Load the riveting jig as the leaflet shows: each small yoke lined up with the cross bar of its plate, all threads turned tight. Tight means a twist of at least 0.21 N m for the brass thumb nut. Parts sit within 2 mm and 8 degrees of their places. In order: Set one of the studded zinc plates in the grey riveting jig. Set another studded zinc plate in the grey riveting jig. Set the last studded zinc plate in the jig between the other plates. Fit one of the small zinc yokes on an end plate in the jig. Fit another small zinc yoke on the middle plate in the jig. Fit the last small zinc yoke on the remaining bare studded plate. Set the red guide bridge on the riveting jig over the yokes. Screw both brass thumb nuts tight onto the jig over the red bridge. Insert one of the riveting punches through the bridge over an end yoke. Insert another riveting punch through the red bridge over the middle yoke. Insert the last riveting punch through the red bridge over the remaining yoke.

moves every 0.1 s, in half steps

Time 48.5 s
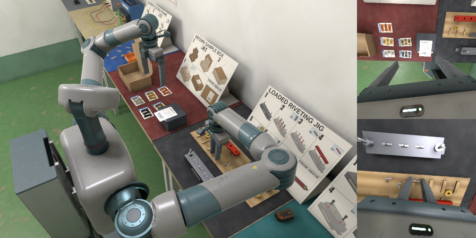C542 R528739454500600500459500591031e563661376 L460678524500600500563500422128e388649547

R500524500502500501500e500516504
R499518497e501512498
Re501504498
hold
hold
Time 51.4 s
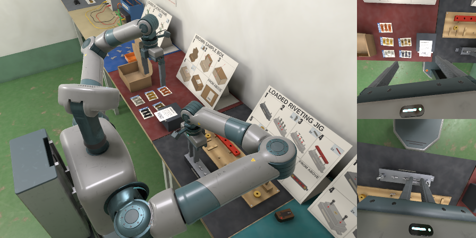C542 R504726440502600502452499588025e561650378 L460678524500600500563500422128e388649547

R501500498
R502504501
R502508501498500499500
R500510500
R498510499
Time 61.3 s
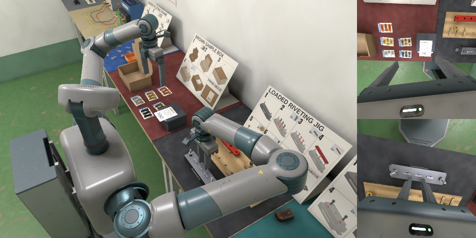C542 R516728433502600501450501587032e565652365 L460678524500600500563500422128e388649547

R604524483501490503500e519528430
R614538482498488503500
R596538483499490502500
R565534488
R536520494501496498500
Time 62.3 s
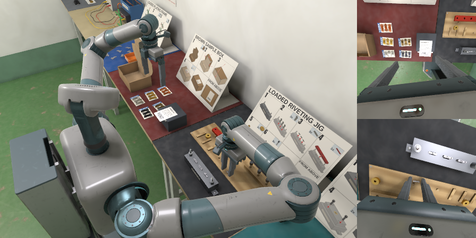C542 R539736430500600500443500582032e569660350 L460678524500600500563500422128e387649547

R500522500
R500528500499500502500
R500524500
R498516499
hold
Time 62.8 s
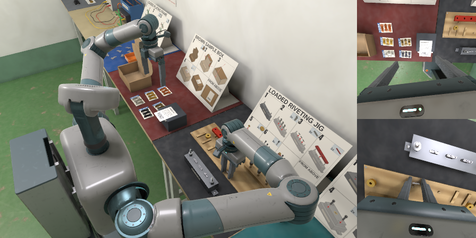C542 R539742430499600500443500582032e569663351 L460678524500600500563500422128e387649547

hold
hold
R499500497500500500497
hold
R499500497500500500497
hold
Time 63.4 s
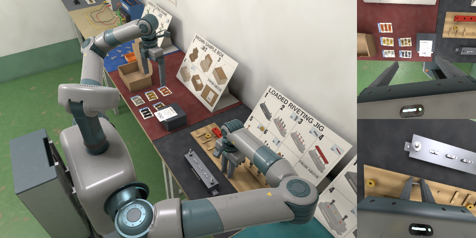C542 R539742430500600500443500582026e569663351 L460678524500600500563500422128e387649547

R499500497500500500497
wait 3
R501492498502504501500
R501484498505508503500
R500476500512522507500
R499474502521536512500
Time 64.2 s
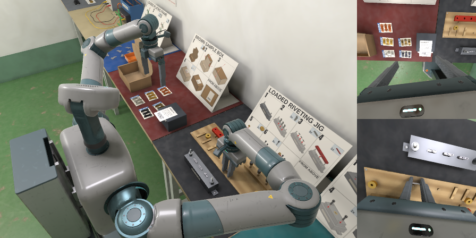C542 R539739430497600504450495587025e569663349 L460678524500600500563500422128e387649547

R501478503528554519500
R501482505535566528500e502532403
R501488505536574538500e497540396
R500492507535576542500e492552393 Le506504501
R502494508534574548500e486562398
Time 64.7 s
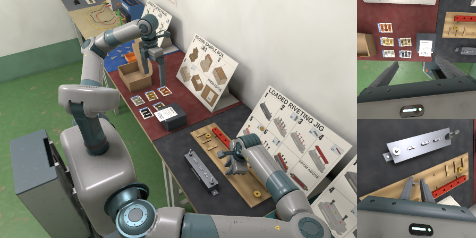C542 R540736432483592534505466594025e570670328 L460678524500600500563500422128e388649547

R502496508531572553500
R503498507528568559500
R501500505528566563500
R501502505525562567500
R501502505523556570500
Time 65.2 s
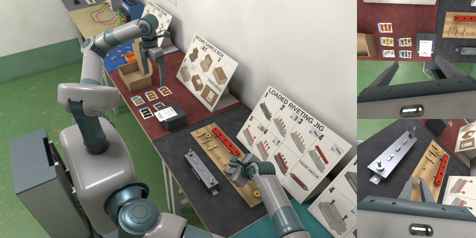C542 R540736434469571564566468568025e565684308 L460678524500600500563500422128e387649547

R503504507521550573500
R503504507519544570500e471560455
R501508505514534558500
R501510503510524541500
R499508502506512525500
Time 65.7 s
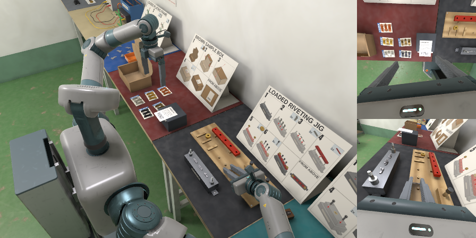C542 R541738436463548579590497544025e559697298 L460678524500600500563500422128e388649547

R500508500
hold
hold
hold
R497500498500500500507
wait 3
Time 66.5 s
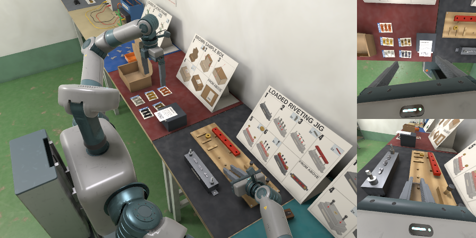C542 R541739436462545581591500542025e558699297 L460678524500600500563500422128e388649547

hold
hold
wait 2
R500498500
R500492500498500499500
R498486499491500495500
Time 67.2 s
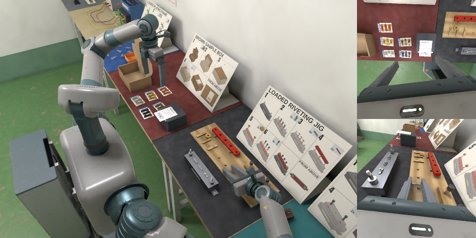C542 R541739436462545581591501542032e558699297 L460678524500600500563500422128e388649547

R498478499478500489500
R497478498462498482500e536424549
R498480496441500474500e546408579
R499488497426500468500e552396620
R502494497416502461500e551380661
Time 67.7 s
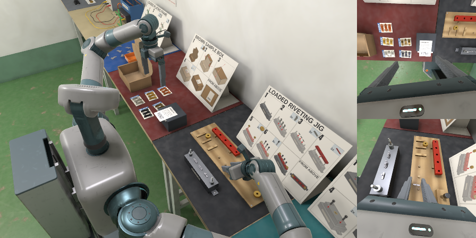C542 R540735436472578556590501543032e566682310 L460678524500600500563500422128e388649547

R503500495414500458500
R504502493415500459500
R504502493426500465500
R501500494442500472500
R499500495462500482500
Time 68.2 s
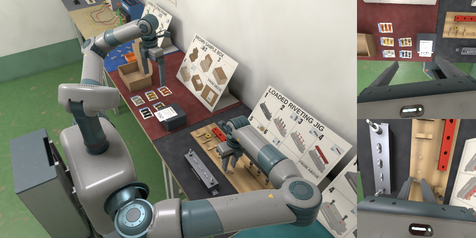C542 R541736435497600506591500542032e569660348 L460679524500600500563500422128e388649547

hold
R499500495493500496500
hold
hold
hold
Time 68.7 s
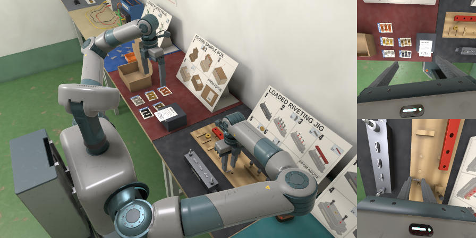C542 R541736435500600500591500542032e568658355 L460678524500600500563500422128e388649547

hold
R501510498e499502506
R501522498
R501530498
R499526497
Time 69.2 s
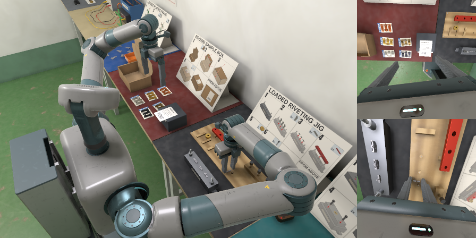C542 R541740435500600500591500542032e568659355 L460678524500600500563500422128e388649547

R499516497
hold
hold
hold
R499500497500500500497
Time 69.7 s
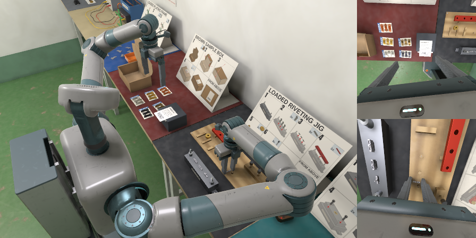C542 R541742435500600500591500542031e568660355 L460678524500600500563500422128e388649547

hold
R499500497500500500497
hold
R501498498500500500497
hold
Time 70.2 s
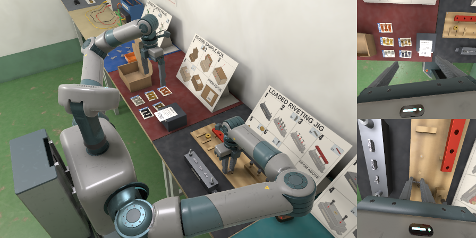C542 R541742435500600500591500542025e568660355 L460678524500600500563500422128e388649547

hold
hold
R496490495500496500500
R491480495500490500500
R481464489500470500500
R468456483500446500500
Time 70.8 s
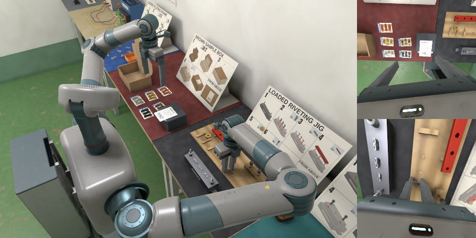C542 R540739434500600500587500548025e568659355 L460678524500600500563500422128e388649547

R453454477500422500500
R444456473501404498500e498476496
R439460470501394498500e498478496
R435466468500390500500e496482502
R435472468498390499500e498486503
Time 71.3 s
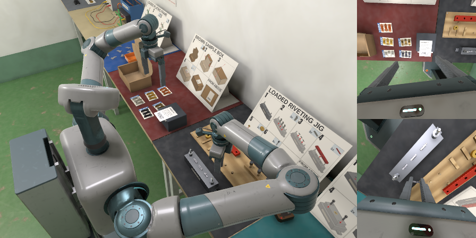C542 R528730428501600501533499594025e568654354 L460678524500600500563500422128e388649547

R436474471498392499500
R440480471498398499500
R447486475498410499500
R461496479498432499500
R473500486498456499500
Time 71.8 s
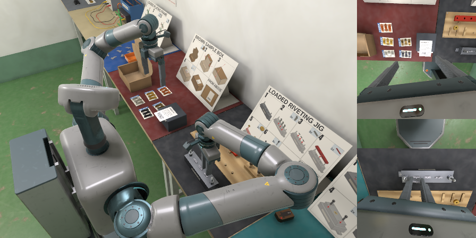C542 R516726423502600501461500592025e567652356 L460678524500600500563500422128e388649547

hold
R496500495499492502500
hold
R499500497
hold
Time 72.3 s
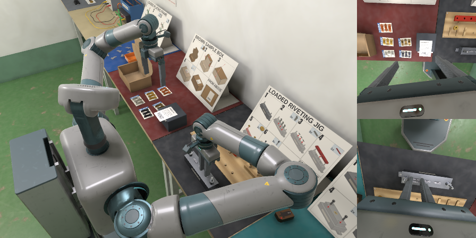C542 R514726422501600501452500588025e567653356 L460678524500600500563500422128e388649547

hold
hold
R501500498501502498500
R503504499
R503508499502502497500
R503510499
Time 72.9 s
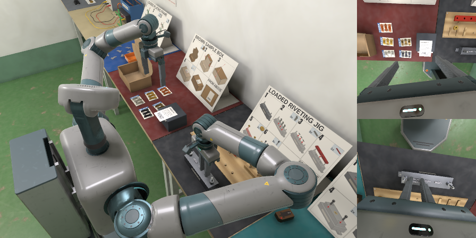C542 R515727422503600501453500588025e567653357 L460678524500600500563500422128e388649547

R501510498
R499510497
R499510497
R499510497
R499508497
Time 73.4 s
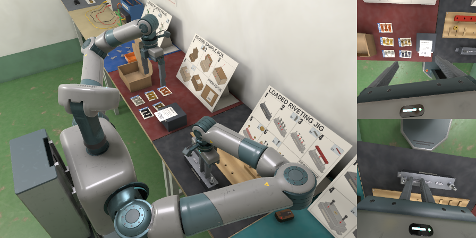C542 R515730423503600501453500588025e568655357 L460678524500600500563500422128e388649547

R499508497
R499506497
R499506497e500500500
R499506497
hold
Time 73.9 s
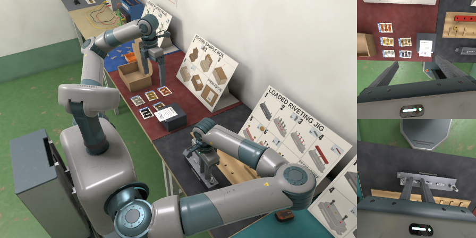C542 R515732422503600502453500588025e568656357 L460678524500600500563500422128e388649547

hold
hold
R499498497500500500507
hold
hold
